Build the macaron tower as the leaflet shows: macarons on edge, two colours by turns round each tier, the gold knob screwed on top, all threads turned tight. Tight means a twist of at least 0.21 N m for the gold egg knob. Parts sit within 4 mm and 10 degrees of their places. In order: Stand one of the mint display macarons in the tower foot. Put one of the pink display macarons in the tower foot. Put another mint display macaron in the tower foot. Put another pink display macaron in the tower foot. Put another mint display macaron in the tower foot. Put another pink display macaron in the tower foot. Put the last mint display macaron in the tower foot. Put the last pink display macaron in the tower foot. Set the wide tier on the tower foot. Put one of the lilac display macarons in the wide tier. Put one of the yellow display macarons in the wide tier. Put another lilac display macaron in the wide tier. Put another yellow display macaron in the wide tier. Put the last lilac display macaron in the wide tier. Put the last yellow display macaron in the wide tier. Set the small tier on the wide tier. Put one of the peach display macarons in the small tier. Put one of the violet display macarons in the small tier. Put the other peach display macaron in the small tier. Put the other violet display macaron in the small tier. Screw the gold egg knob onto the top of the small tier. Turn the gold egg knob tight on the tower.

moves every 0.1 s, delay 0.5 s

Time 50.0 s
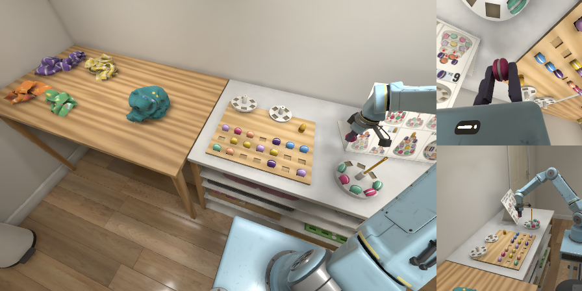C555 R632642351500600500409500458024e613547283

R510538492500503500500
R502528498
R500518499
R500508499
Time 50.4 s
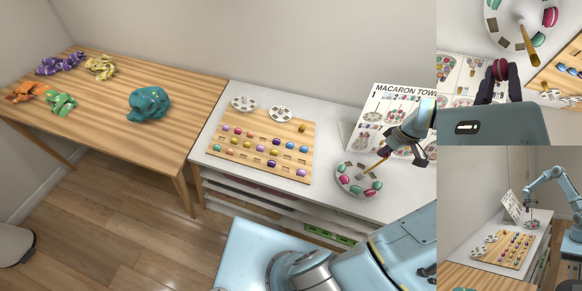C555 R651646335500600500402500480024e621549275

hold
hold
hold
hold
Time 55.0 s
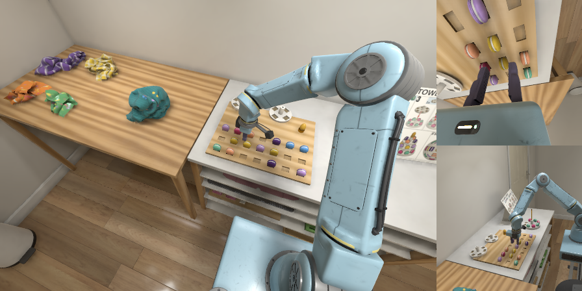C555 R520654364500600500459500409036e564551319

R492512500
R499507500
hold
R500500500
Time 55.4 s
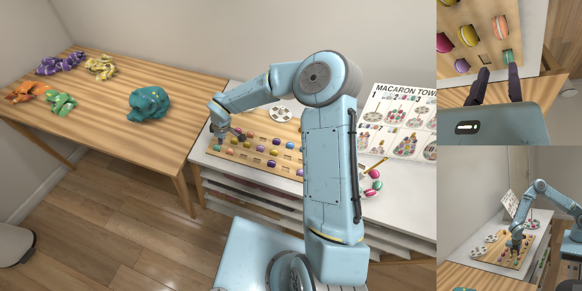C555 R499661364500600500464500407036e549558326

hold
hold
hold
R501506500
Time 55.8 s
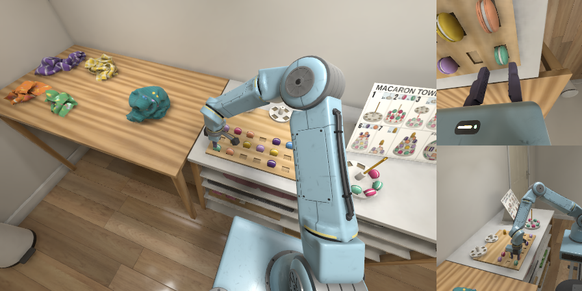C555 R496664364500600500464500407036e547561327

R501513500
R501519501
R501521501
R501516501
R500510501
hold
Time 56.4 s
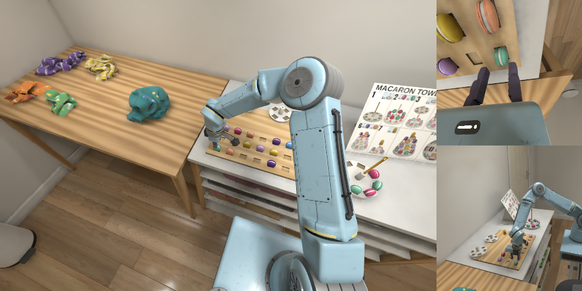C555 R497667364500600500464500407036e547562328

hold
R500500500500500500484
hold
R500501501
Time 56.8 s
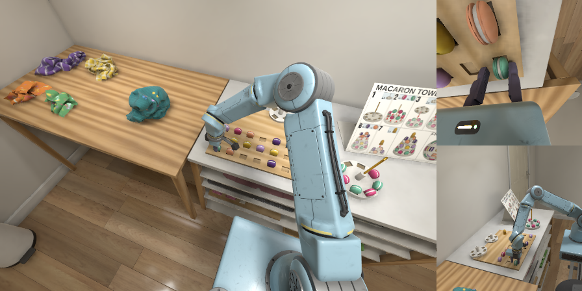C555 R497674364500600500464500407036e545566331

hold
hold
R500500500500500500494
hold
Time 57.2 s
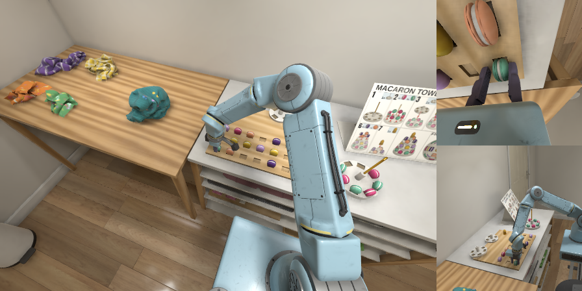C555 R497674365500600500464500407024e545567331

hold
R500491500
R503482500
R514477501
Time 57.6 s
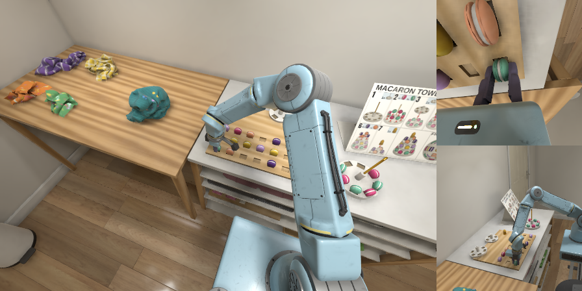C555 R497674365500600500464500407024e545567331

R528476503
R544479505e537484489
R556484506
R561489507
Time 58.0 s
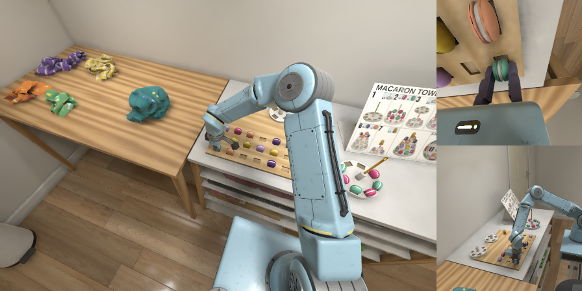C555 R497670365500600500464500407024e546564329

R560491506
R561493506
R562494506500501500500
R561494505500502500500
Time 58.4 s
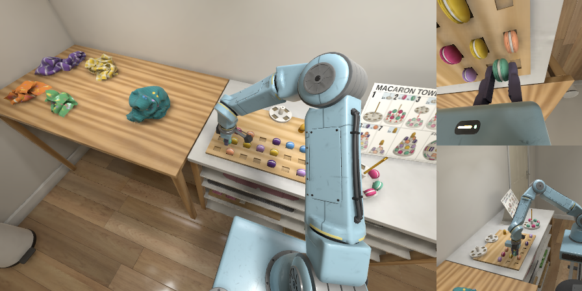C555 R515661366500600500464500407024e560557324

R562494503500503500500e537498484
R562494500500504500500e536499482
R562494498500505500500e533499481
R561493495500505499500e530498480
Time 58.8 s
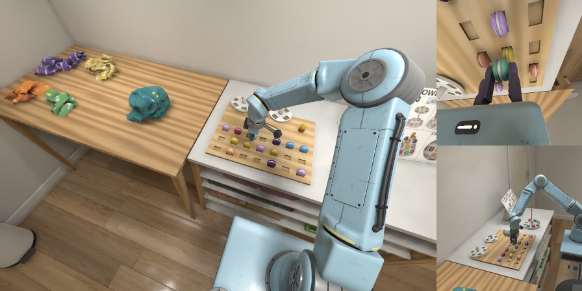C555 R542658369500600500464500407024e577553318

R562494493500505499500
R561494491500504500500
R561494489500504500500
R560494486500505500500
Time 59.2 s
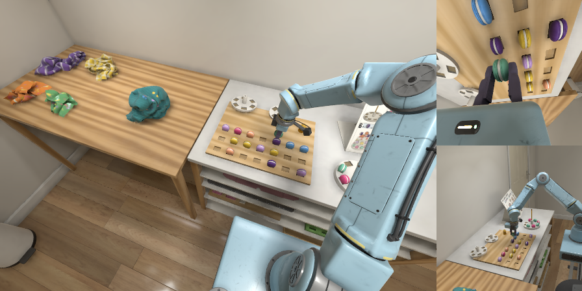C555 R569655369500600500458500409024e593552310

R560494484500505500500
R559494482499505500500
R558495481499505500500
R558498479500504500500e524506477
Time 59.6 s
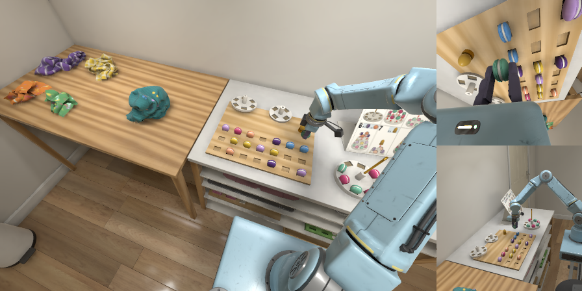C555 R597652365500600500452500412024e605552300

R557501477500504500500e524508477
R553506475500504499500e522509479
R546512474500503499500e520511482
R531519476e516510486
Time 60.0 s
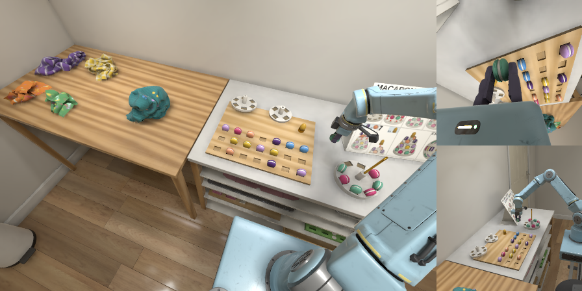C555 R623650357500600499446499416024e614552290

R516523480
R504521487500500500500
R500515494
R499507499
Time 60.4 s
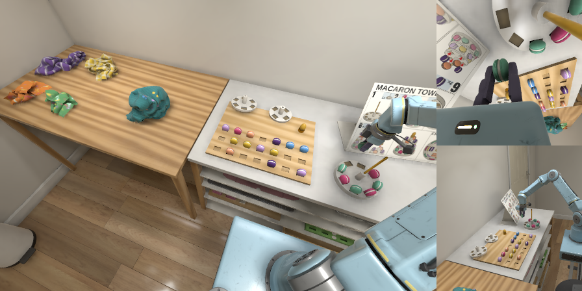C555 R646652345500600500441500419024e624556281

hold
hold
hold
hold
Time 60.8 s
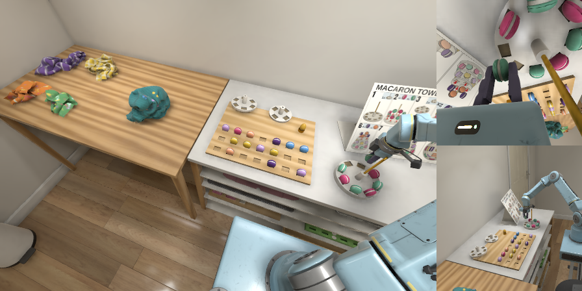C555 R650661339500600500441500419024e628560278

R499508500
R499516500
R499520500
R500519500
R500514500
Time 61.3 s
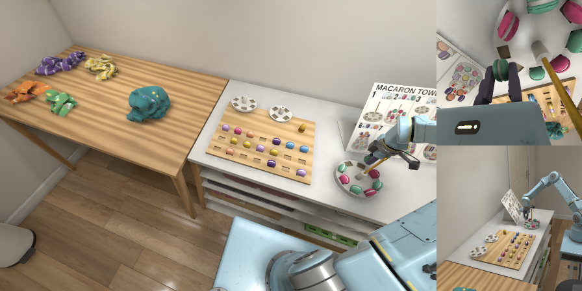C555 R650661339500600500441500419024e628560279

R500508500501500500510
R500504500500500500508
hold
R500500500
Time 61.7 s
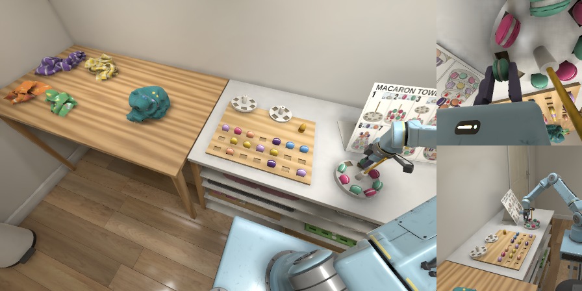C555 R649669339500600500441500419024e630564281

hold
hold
hold
R500490500
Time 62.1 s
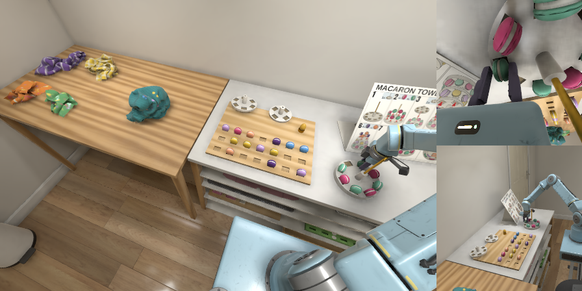C555 R649671340500600500441500419032e631566282

R500479502500500500504
R500467509
R497460519
R482464529500499500500
R465474536500498500500
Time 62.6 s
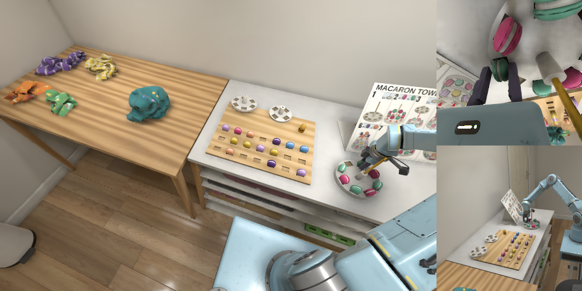C555 R649671339500600500441500419032e630565281

R453485540500496500500e480495525
R448494538500496500500e480499527
R445500536500496500500e478501529
R443502534500496500500e477503530
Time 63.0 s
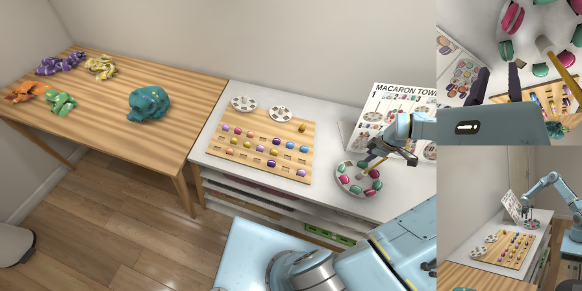C555 R648656345500600500441500419036e625558283

R441504531500496500500
R439504528500496500500
R437504525500496500500
R439504521500496500500
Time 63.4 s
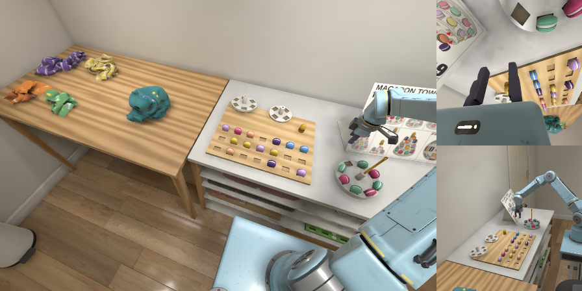C555 R627651362500600500446500416036e615557295

R438504518500495500500
R435504515501495500500e471505522
R434504511501496500500
R434504508500496501500
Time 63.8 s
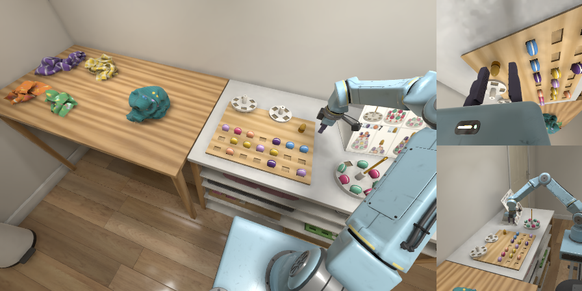C555 R601652375500600500451500413036e603558308

R434504506500496500500
R435505504500496500500
R435506503500497500500
R438508503500498500500e465512516
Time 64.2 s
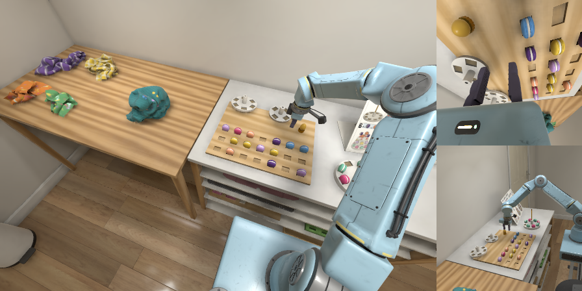C555 R573654383500600500457500410036e590560317

R448511502500498500500
R460514502
R476515501
R490513500
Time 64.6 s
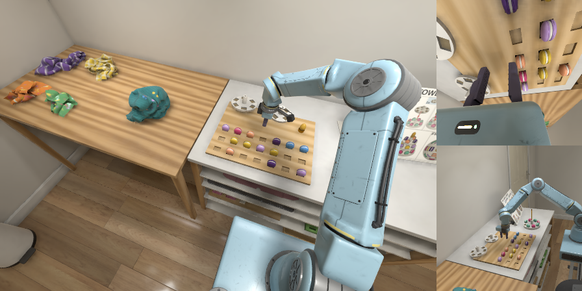C555 R544656386500600500462500407036e574562325

R499507500
hold
hold
hold
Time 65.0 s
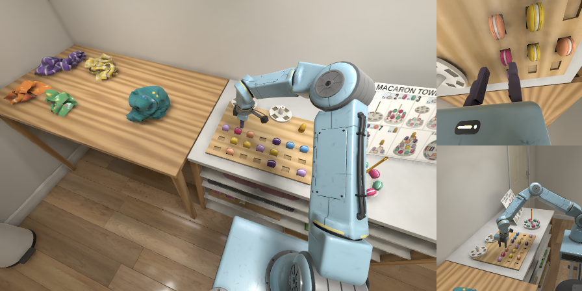C555 R523661387500600500464500407036e563568331

hold
R500506501
R500513502
R501519502
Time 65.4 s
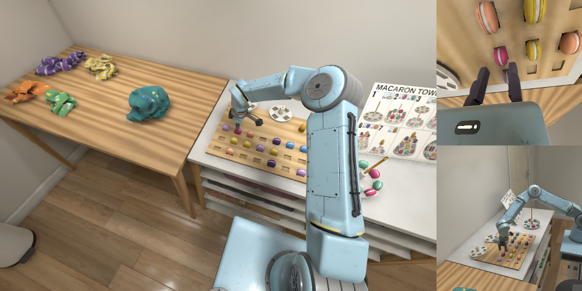C555 R522664387500600500464500407036e562569331

R501521501
R501516501
R500510501
R500504501
hold
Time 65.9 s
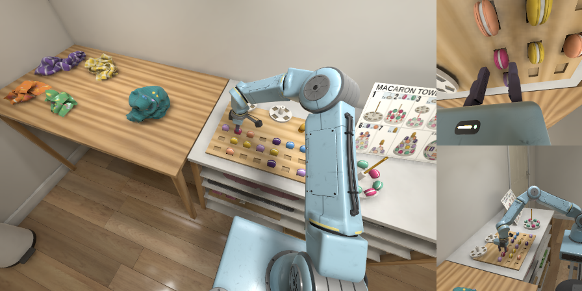C555 R522668388500600500464500407036e562572333

R500500500
R500500500500500501484
hold
R501500500500500500500
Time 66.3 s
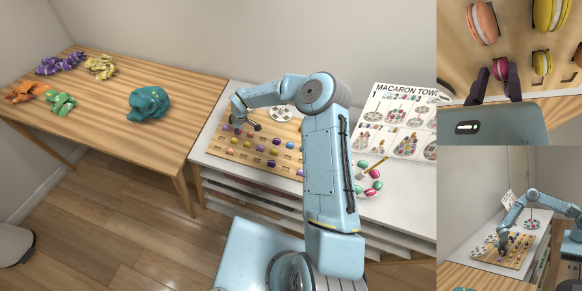C555 R522674388500600500464500407036e562575335

hold
hold
R500500500500500500494
hold
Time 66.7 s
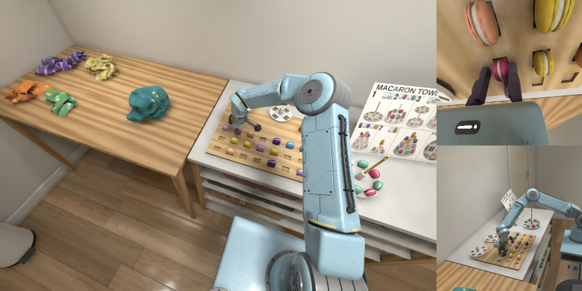C555 R523674388500600500464500407025e562575335

hold
R500491500
R502481499
R514474495
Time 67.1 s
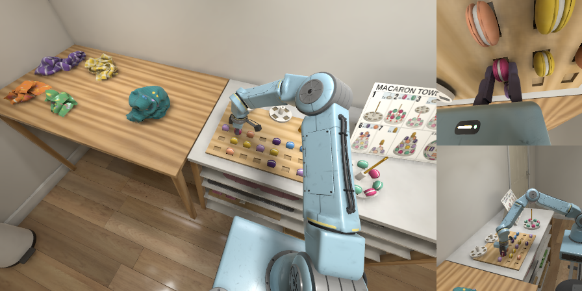C555 R523674388500600500464500407024e562575335

R529474491500498500500
R545478487500496500500
R556483482499494500500e542479478
R560487480499493500500e544483477
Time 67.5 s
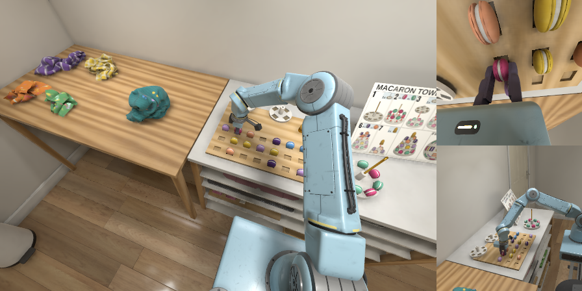C555 R523669388500600500464500407024e563572333

R562490480500492500500
R561491480500491500500
R561492480499491500500
R561492481499491500500
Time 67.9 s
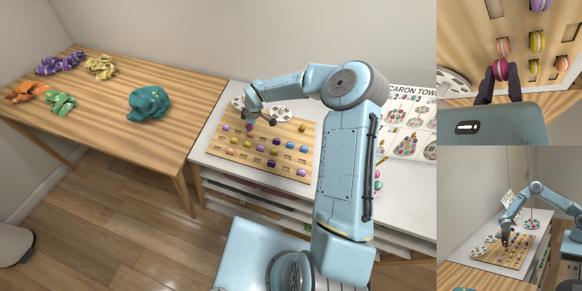C555 R541660382500600500470500405024e576562325

R562492480500491500500
R562491480500491500500e536495468
R561492480500491500500
R561493481500491500500
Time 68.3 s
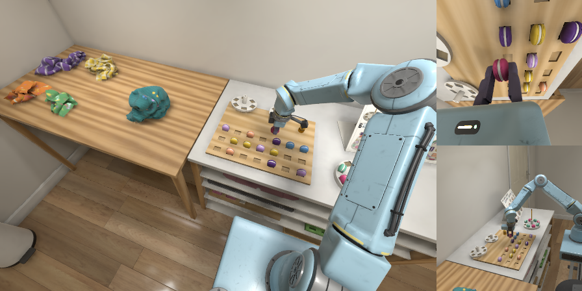C555 R568656373500600500482500402024e593556313

R562492480499491500500
R562493479499492500500
R560497479500492500500
R557504475500493500500e526509473
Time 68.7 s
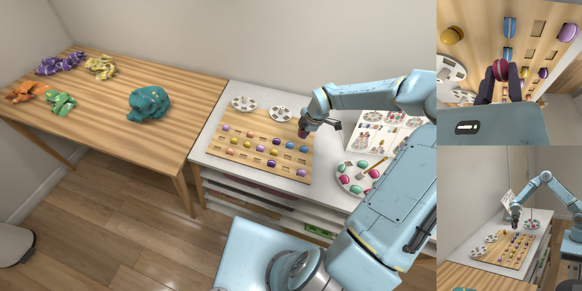C555 R595652364500600500496500400024e607553299

R553512473500494500500
R538520475
R522524479500498499500
R510521487500499499500
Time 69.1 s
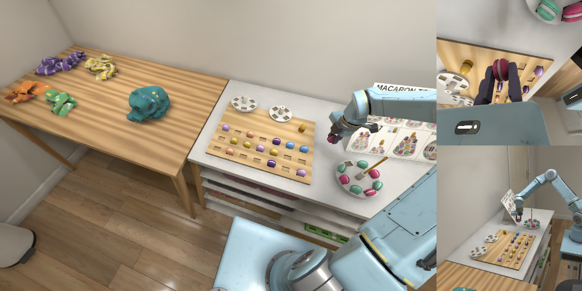C555 R622650355500600500509500400024e618554287

R504515494
R500507498
hold
R500499500
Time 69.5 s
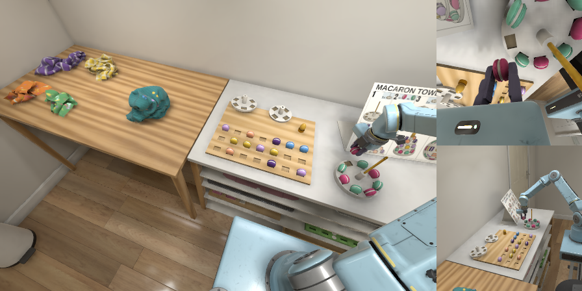C555 R639657344500600500515500401024e627559278

hold
hold
hold
R500508500
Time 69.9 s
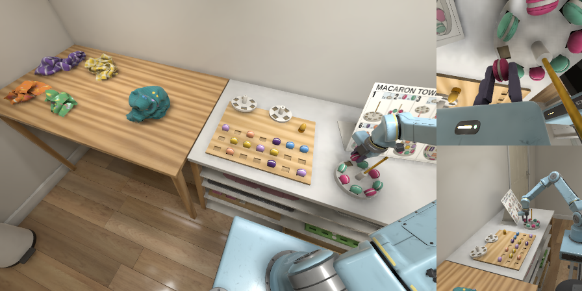C555 R640661342500600500515500401024e628560278

R500516500
R500520500
R499519499
R499514499
R500509500500500500510
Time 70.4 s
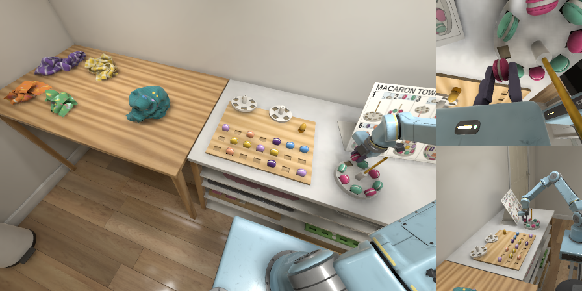C555 R640662342500600500515500401024e629561279

R500504501500500500508
hold
hold
hold
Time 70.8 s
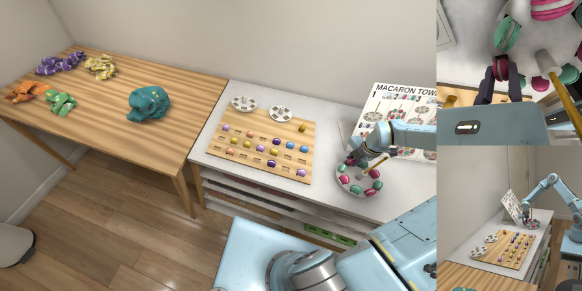C555 R640670342500600500515500401024e631565281

hold
R500491500
R499480501500501500508
R496468509500504500500
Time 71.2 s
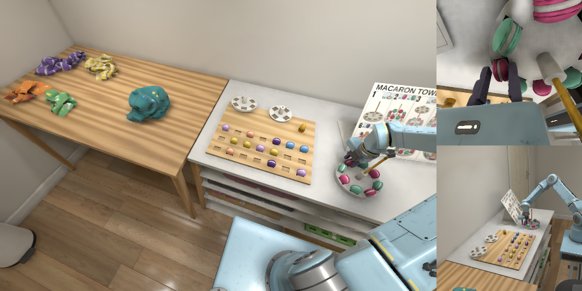C555 R640671342500600500515499401032e631566282

R492461519500510499500e486482502
R483464529501521497500
R475473535501531496500
R473484534500535496500
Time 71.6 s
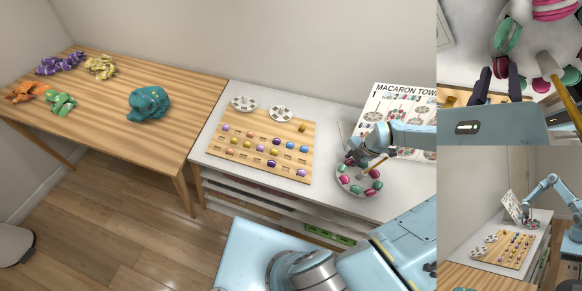C555 R640667342500600500514500401034e630563280

R475491529499537495500
R478494524499537495500
R477496523498537495500
R477498523498538496500
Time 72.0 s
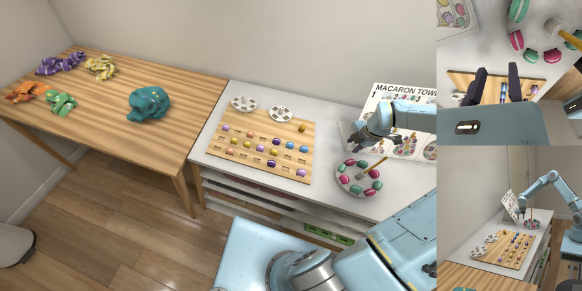C555 R633652354504600500485501401040e621556286

R477500523497537496500e479510528
R477500521496537496500
R476501522496537497500
R475501522496537498500
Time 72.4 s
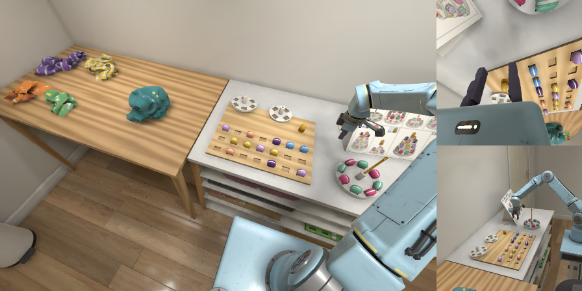C555 R622649365509599494434502425040e608555300

R475501522496538498500
R475501522496537498500
R475501522496537499500
R474501522496537501500
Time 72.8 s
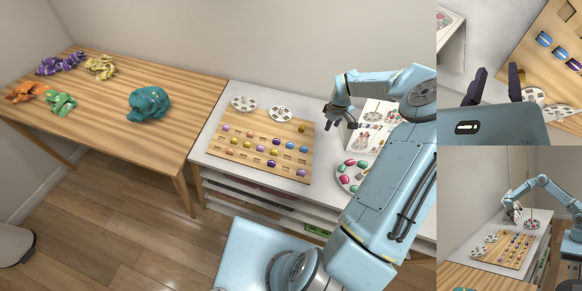C555 R612649375507598484404503472040e599560312

R473501523496537501500
R474501523496536502500e492525516
R474501523496537503500
R475502523497537503500
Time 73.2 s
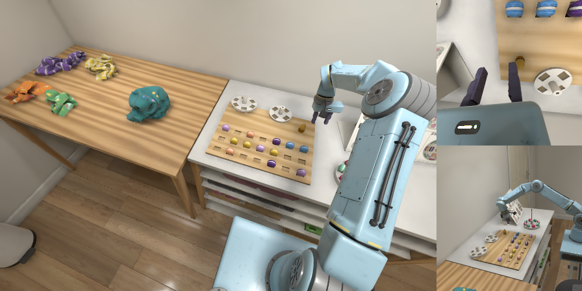C555 R601649385497597476404505529040e591568323

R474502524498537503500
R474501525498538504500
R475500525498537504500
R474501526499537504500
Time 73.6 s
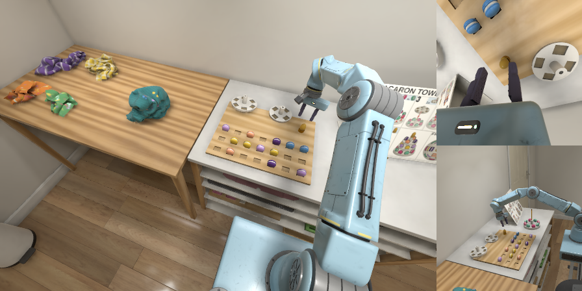C555 R589649395480595476435506576040e586579330

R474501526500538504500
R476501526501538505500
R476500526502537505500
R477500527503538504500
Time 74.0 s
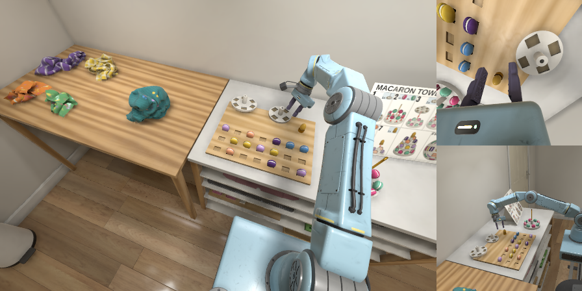C555 R578650406464593488485507599040e582585334

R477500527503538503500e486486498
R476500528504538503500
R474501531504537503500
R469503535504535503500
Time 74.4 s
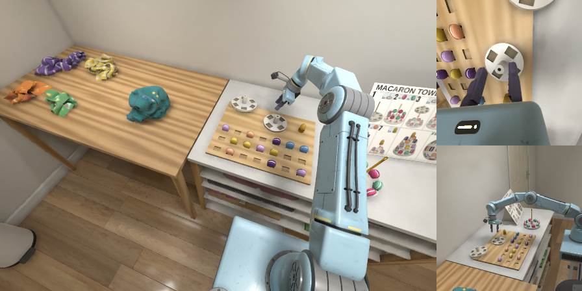C555 R566650418457590510540509591040e579583334

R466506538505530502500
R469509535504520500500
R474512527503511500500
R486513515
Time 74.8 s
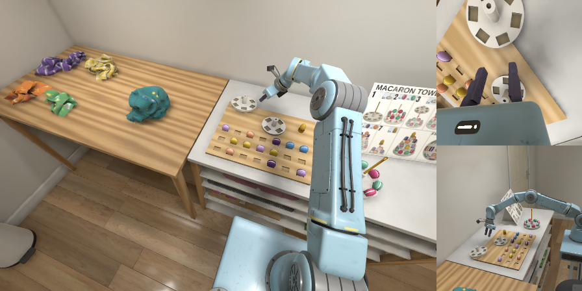C555 R556651431466587536583510555040e569579335

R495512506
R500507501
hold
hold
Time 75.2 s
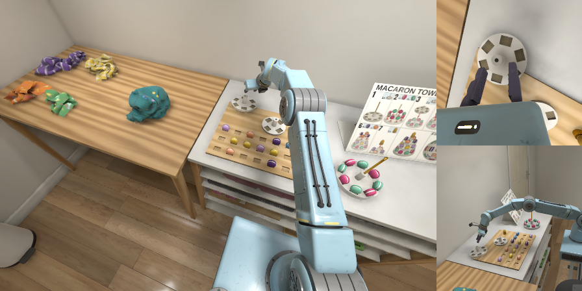C555 R543654445477585548596511526040e553591341

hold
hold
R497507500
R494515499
